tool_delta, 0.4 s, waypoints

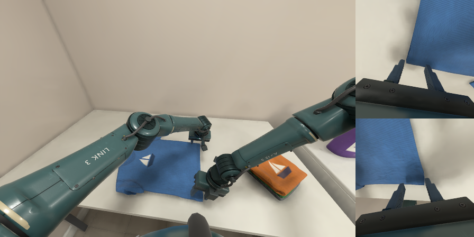R 88 521 215, -30 95 3, 94 30 -13, 49. L 116 523 497, 1 94 35, -99 -3 12, 50. Base. Head 8 35. Camera 1360, 0 57 82, 100 0 0

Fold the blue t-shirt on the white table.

R500495449492500499506 L485493452503493497505 B500500500
